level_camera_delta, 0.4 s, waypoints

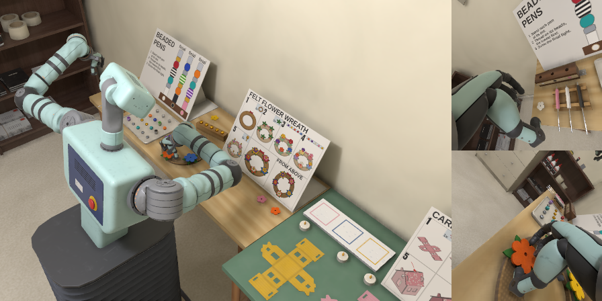R -237 1236 1363, -3 100 3, -68 -4 73, 29, tips 12 11 91, 13 68 91, 5 37 58. L -555 1028 1678, 0 100 0, -23 0 -97, 31, tips 13 -10 91, 13 -69 92, 5 -36 63. Base. Camera 1253, 0 66 75, 100 0 0

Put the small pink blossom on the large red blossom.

R500493500500500500501t500500500i500499500m500500503 L500500500500500500501t500499500i500501500m500500500 B500500500
